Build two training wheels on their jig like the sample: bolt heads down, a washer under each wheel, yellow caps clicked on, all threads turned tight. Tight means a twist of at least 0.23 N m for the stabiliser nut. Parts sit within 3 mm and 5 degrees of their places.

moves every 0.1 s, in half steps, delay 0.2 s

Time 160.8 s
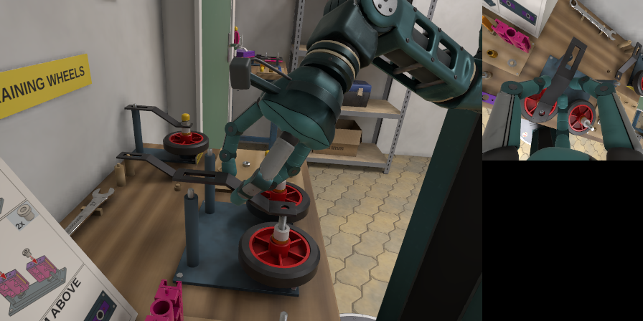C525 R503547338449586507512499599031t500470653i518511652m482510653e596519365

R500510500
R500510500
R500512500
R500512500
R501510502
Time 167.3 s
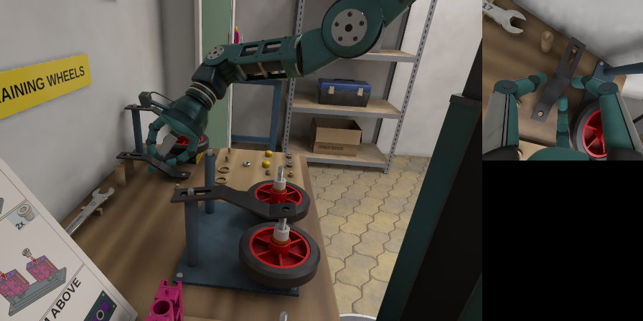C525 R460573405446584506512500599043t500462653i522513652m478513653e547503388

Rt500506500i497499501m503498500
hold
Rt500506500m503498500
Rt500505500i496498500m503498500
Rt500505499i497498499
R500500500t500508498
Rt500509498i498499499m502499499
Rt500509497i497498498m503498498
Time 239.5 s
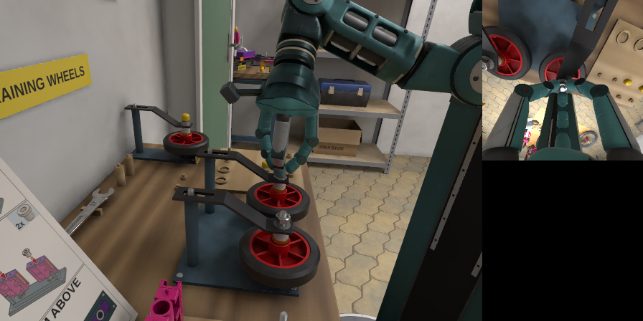C525 R519555366500600500539500592013t500485652i513507652m487508653e586514365

R500502500500622500500
R497498500500602503500
R497492500501526504500t500502500m502499499
R498486501501444502500
R498488501501394502500i498499500
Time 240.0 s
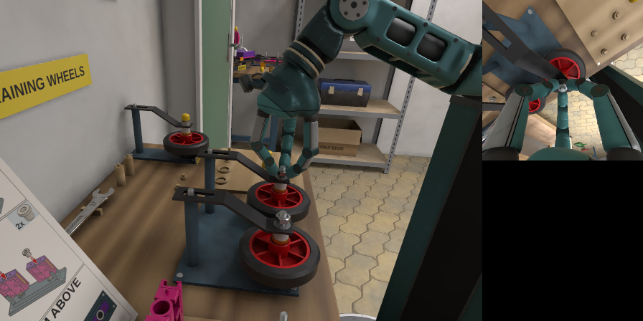C525 R520555366501600500598499521015t500484653i514508653m486508653e600513362

R497494500498380501500
R497504500500376500500i499500500m499500500
R497512503500382500500
R498512501500456500500i501500500
R500508500499550498500t500499500
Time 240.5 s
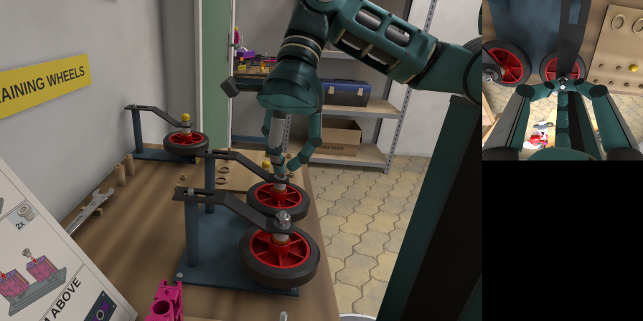C525 R520554366500600501539499592011t500486653i512507653m488507652e590514364

R503506500499608498500
R504504499500626500500
R503502500501624502500t500501499m501499500
R500502500501618502500i499499499
R497496500500560503500t500502499
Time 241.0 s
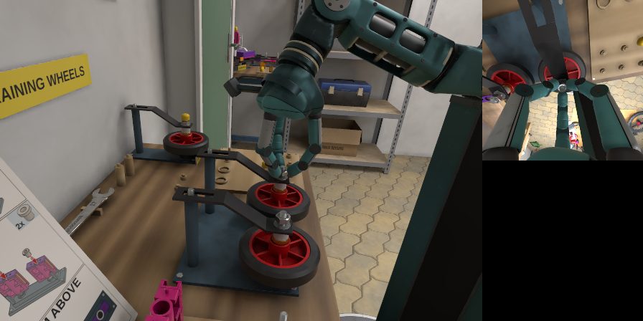C525 R520555366501600500582499557015t500484653i514508653m487508652e595514362

R497488500500474503500m502499500
R498486501501410502500i498499499
R498492501501384502500
R497500500500376500500m500500499
R497508500500374500500i500500501m499500500
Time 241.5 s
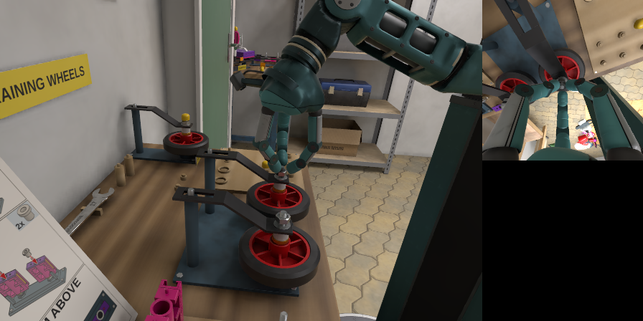C525 R520554366500600500581500559012t500486652i513507652m488507653e597514362

R497512500499420498500
R498510501499514498500
R501508502500590500500
R503506500500622500500i500500499
R503504500500624500500
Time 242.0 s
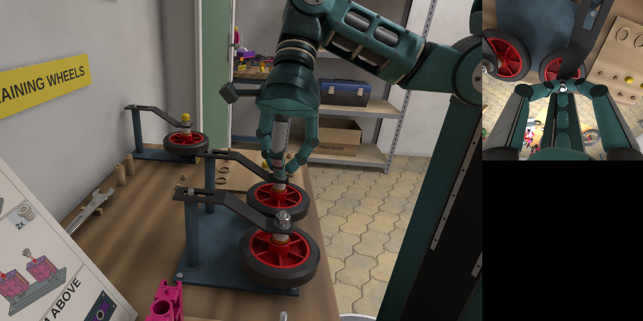C525 R519555366500600500543500590013t500486652i513508653m487508653e587514364

R500502500501620502500t500501500
R497498500501590502500i498499499
R497490500500508503500t500501500m502499499
R500486500500430503500
R500488500501390502500
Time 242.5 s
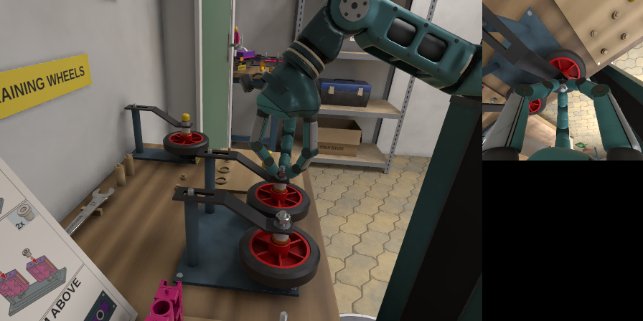C525 R520555366501600500598499522015t500484653i514508653m486508653e600513362

R498496501500380500500
R496506501500376500500m499500500
R496512501498392501500
R498512501499474498500
R500508500499564498500
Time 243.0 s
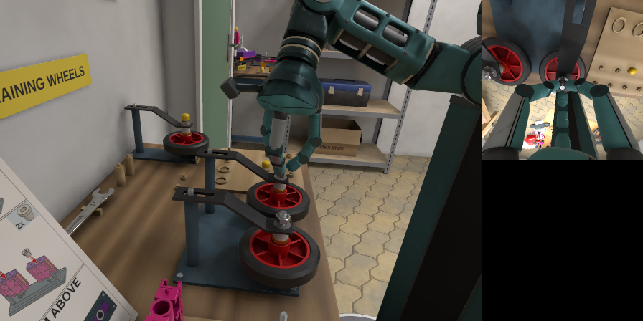C525 R520554366500600501536500593012t500485653i512507652m488507652e589514364

R504506499502614499500i500500501
R504504499500626500500
R503502500501624502500m501499500
R498500501501612502500
R497494500500544503500m502499500
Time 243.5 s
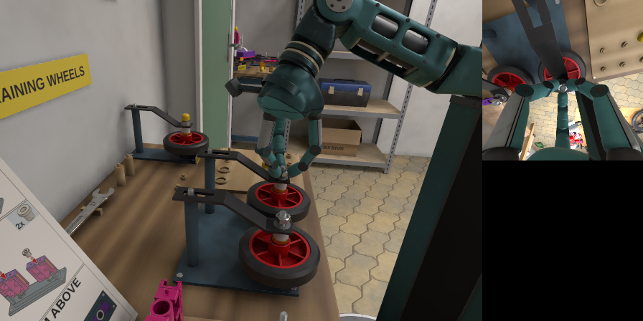C525 R520556366501600500585499553015t500484653i514508653m486508652e595514362

R497488500500456503500t500502499i498499499
R498488501501400502500
R498492501500382500500
R497496500498408501500
R496498501498454501500t500499500m499500500
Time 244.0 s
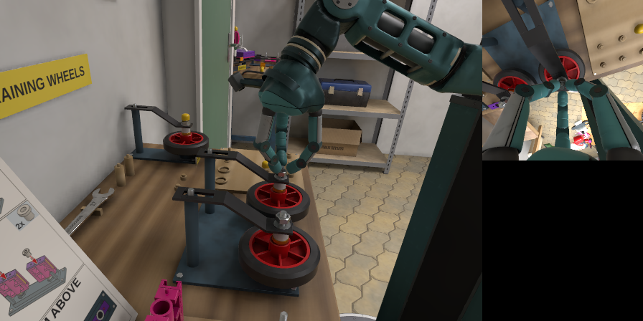C525 R520554366500600501578499563011t500486652i512507653m488507653e597514362

R498500501500488500500
hold
R502500499
R502506499500470500500
R500512500500422500500
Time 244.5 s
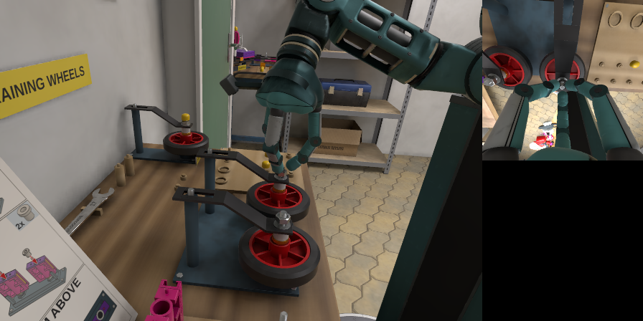C525 R520553366500600500554500584012t500485652i512507653m487507653e590514363

R498512501500450500500
R498510501499536498500i501500500
R502508499500602497500
R504504499500622500500t500501500
R504500499501624502500t500502500
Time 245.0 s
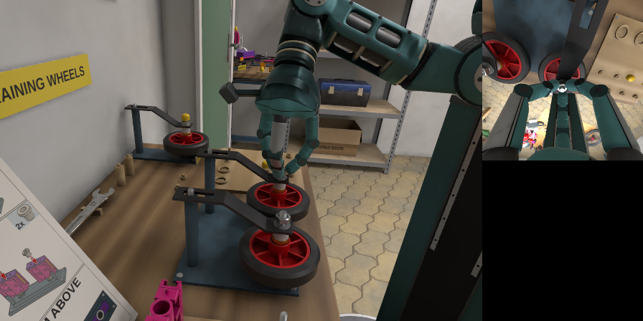C525 R519556366500600500547500588014t500484652i513508653m486508653e588514364

R500500500501620502500
R496496498500576503500m502499499
R497488500500490503500t500503499i498499499
R498486501500418500500
R498490501500386500500
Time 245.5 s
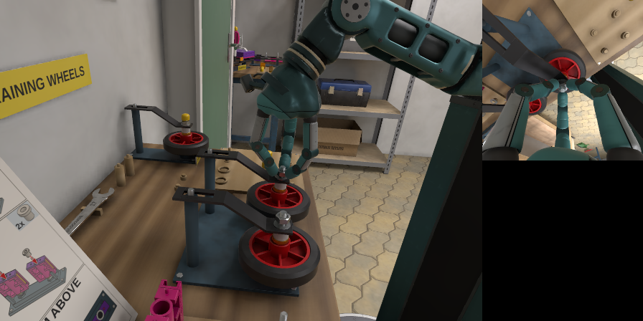C525 R520555366501600500597499523015t500484653i514508653m486508653e600513362

R497498500498378501500t500501500
R497508500498376501500t500499500
R498512501498404501500m499500500
R498510501500492500500
R500508500502578499500i500500501
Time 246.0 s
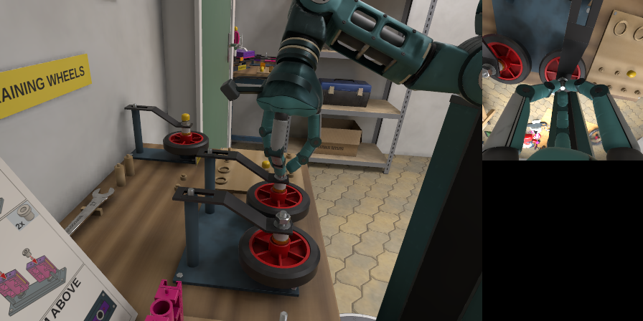C525 R520555366500600500532500595011t500486652i512507652m488507652e588514364

R504506499502620499500
R504504499500626500500
R500502500498622501500t500501500m501499501
R497500500500604503500
R497494500500526503500i498499499
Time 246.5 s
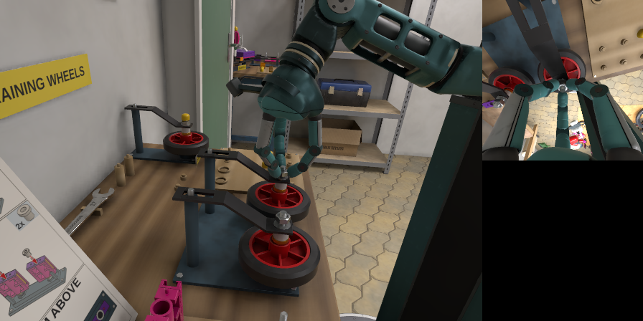C525 R520556366501600500587499550015t500484653i514508653m486508652e596514362

R500486500501442502500
R498488501501394502500t500502500m502499499
R498494501500380500500
R497504503500378500500m500500499
R496510501498382501500
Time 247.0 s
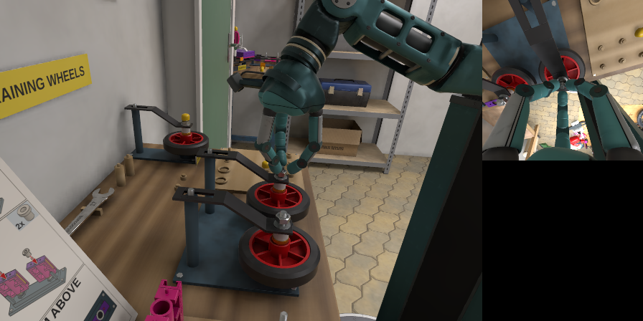C525 R520554366501600501575499567012t500486653i512507653m488507653e596514362

R497512500498456501500t500499500
R500510500499550498500
R503506500500608497500t500500499
R504504499500624500500
R503502500501624502500
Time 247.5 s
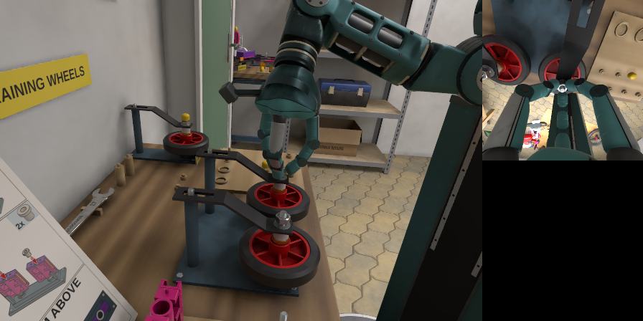C525 R519556366500600500541500591013t500484653i513507653m487508652e588514364

R500502500501620502500
R497496500500560503500t500502499
R497488500500472503500m502499500
R498486501501410502500t500503499
R498492501501384502500
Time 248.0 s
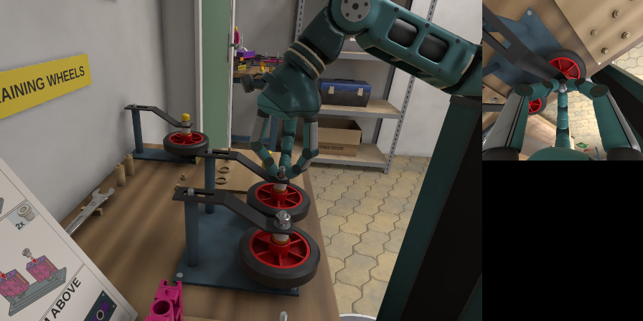C525 R520555366501600500597500526014t500484652i513508653m486508653e600513362

R498500501500376500500t500500501m499500500
R497508500500376500500t500499501
R497512500500420500500
R498510501499514498500
R501508502499590498500
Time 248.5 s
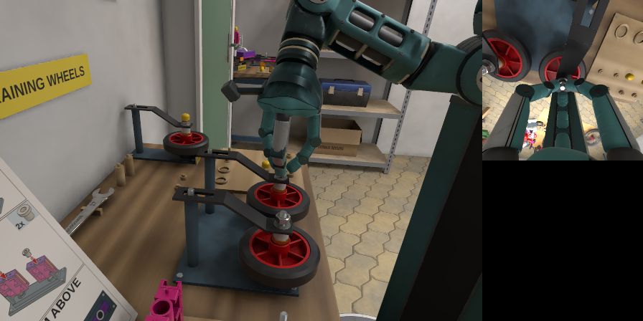C525 R520555366499600501529499596012t500486653i512507653m487507653e588514364

R503506500500622500500
R504502499501624502500m501499500
R502500499501622502500
R497498500500590503500t500502499m502499499
R497492500500508503500
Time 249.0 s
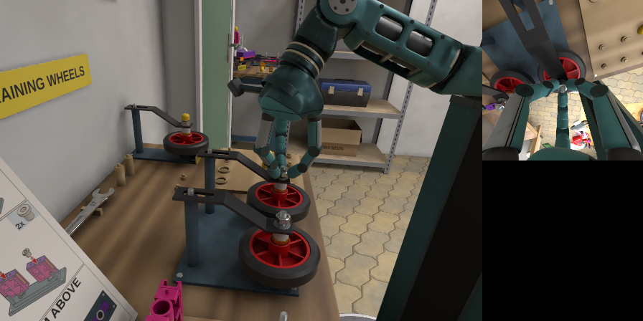C525 R520556366501600500589499546015t500484653i513508653m486508653e597514362

R498486501501432502500t500502498m503498499
R498488501500390500500i499499499
R497496500500378500500t500501500m501500500
R497506500498376501500t500500501m499500500
R497512500498392501500
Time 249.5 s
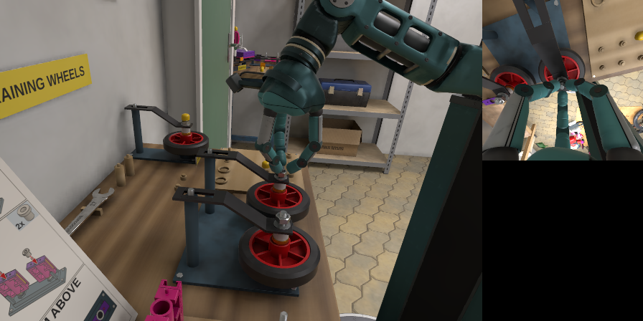C525 R520554366501600500572499569011t500486651i512507652m489507652e596514362

R498510501500474500500t500499500
R500508500500564497500
R503506500500616497500
R503504500500626500500
R503504500501624502500t500501500
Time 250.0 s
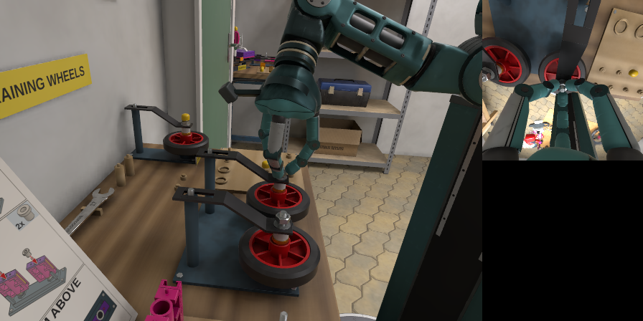C525 R520556366501600500553499585013t500485652i513507652m487507652e589514364

R500502500501612502500i500500501
R497496500500542503500
R497488500500458503500
R498488501501402502500t500502499
R498492501501382502500i499499499
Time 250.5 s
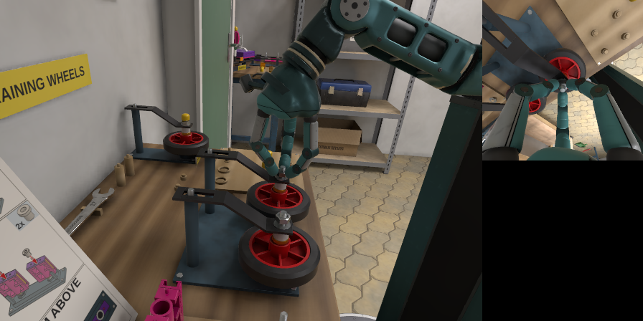C525 R520555366501600500596499529014t500484653i514508653m487507652e600513362

R498502501498376501500
R498510501498376501500
R497512500500438500500
R497510500500534500500
R502506499500600497500t500499501
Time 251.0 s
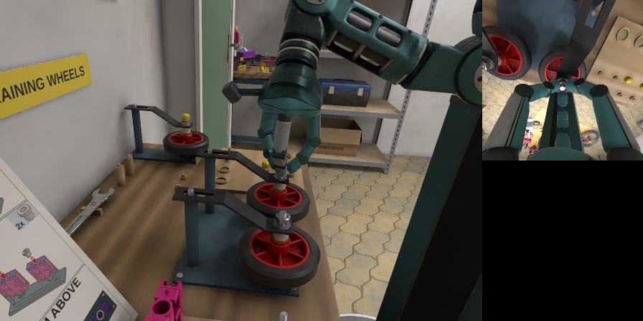C525 R520555366499600500525500597012t500486652i512507652m487507652e587514364

R504504499500624500500
R503504500500624500500
R500502500501620502500
R497498500501576502500
R497490500500490503500t500502499
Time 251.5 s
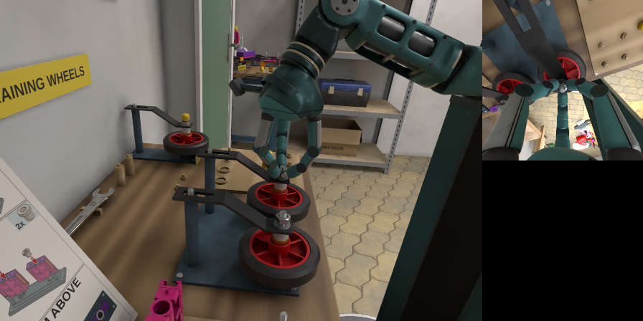C525 R520556366501600500590499543014t500484653i513508653m487508652e597514362

R498488501498420501500
R498490501501386502500t500502499
R498496501501392502500
R497498500498434501500
hold
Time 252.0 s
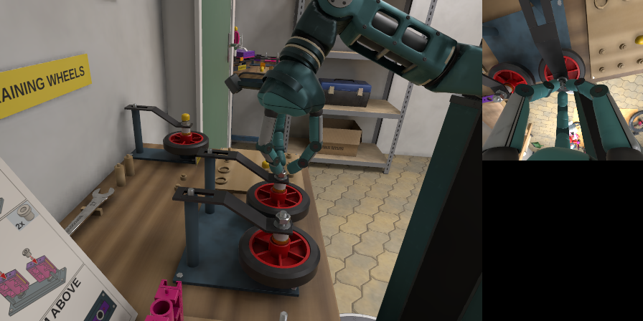C525 R520554366501600500576499565012t500486652i513507652m487507652e595514362

hold
hold
R501506502500452500500
R498514501500418500500
R496512501500476500500
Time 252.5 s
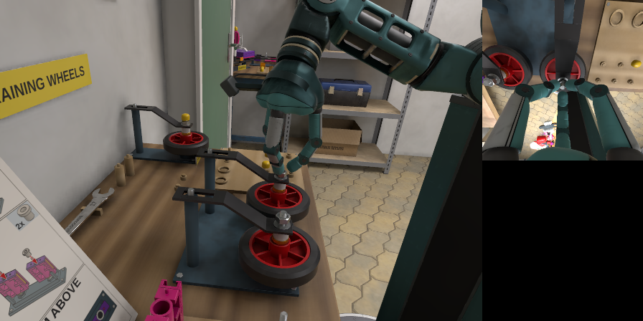C525 R520554366500600500552500585012t500486652i513507652m487507652e591514363

R498508501502564499500
R503506500502614499500
R506504498500626500500
R504502499500624503500
R500502500500612503500t500501500
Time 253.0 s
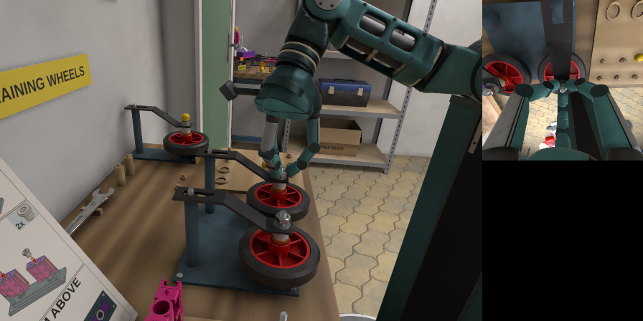C525 R520556366501600501571499571013t500485652i513508653m487508653e592514363

R497496500500542503500
R497490500500458500500
R498488501500402500500
R498492501500382500500
R498502501498376501500
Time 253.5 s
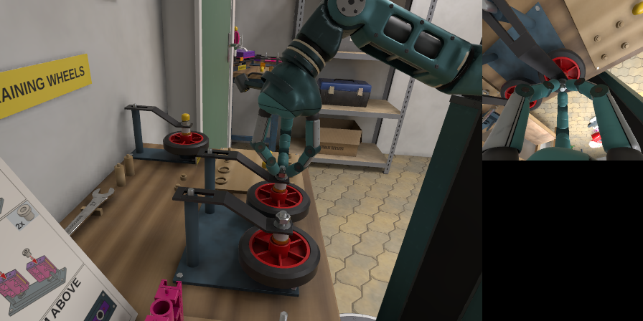C525 R520555366501600500589499545013t500485653i513507652m487507652e599513362

R498510501498376501500
R497512500498438501500
R499508498500534500500
R503506500502600499500
R504504499502622499500
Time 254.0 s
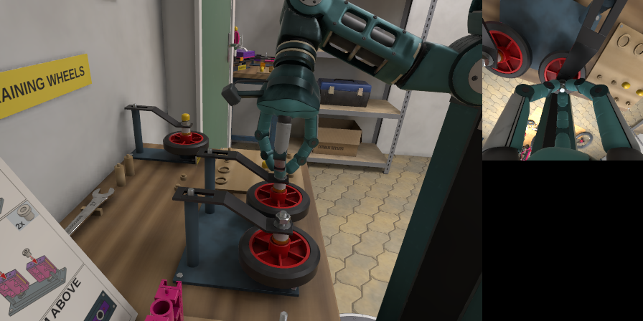C525 R519556366500600500529500596012t500485653i513507652m487507652e586514365

R503504500500624500500
R500504500500620500500
R498498501500576503500
R497490500500490503500
R500488500501420502500
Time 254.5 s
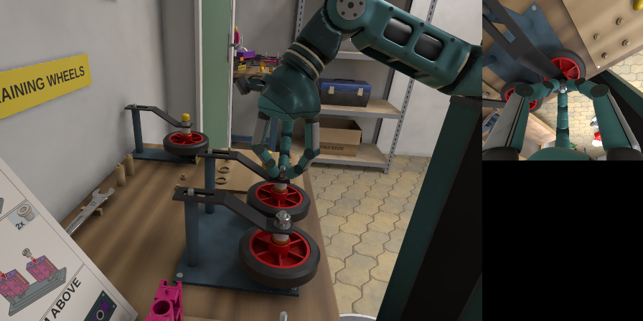C525 R520556366501600500597499526014t500484653i513508653m487508652e599513362

R498490501501388502500
R498498501500378500500
R496506501500376500500
R496512501498404501500
R498510501498494501500
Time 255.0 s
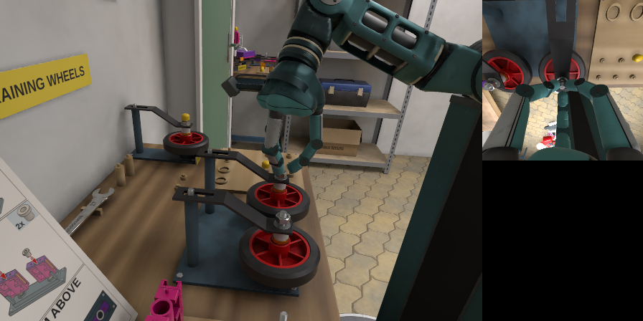C525 R520554366500600501551499586012t500486653i513507652m487507652e592514363

R501508502499578498500
R504506499500620497500
R504504499502626499500
R500502500501622502500
R497500500500602503500
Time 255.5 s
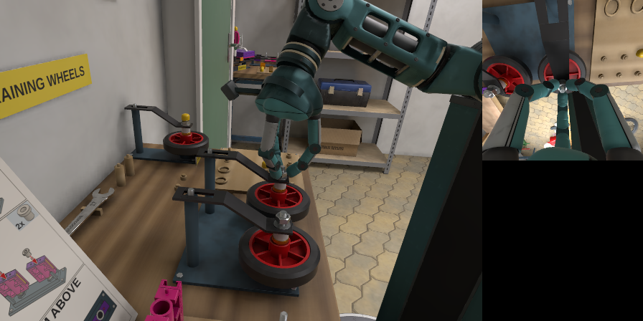C525 R520556366501600500574499567014t500485653i513508653m487508652e593514363

R497494500500526503500
R500488500501444502500
R498488501501396502500t500502499m501499500
R498494501501380502500
R497504503498376501500t500500499
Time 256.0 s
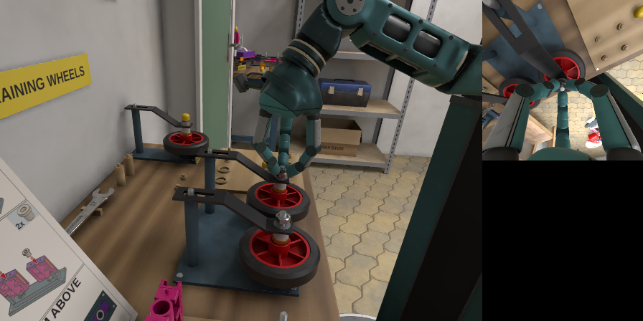C525 R520555366501600500587499549013t500485653i513507652m487507652e599514362

R497512500499382498500t500499500
R497512500499456498500
R500508500500550500500t500500501
R503506500500608500500
R504504499500624500500
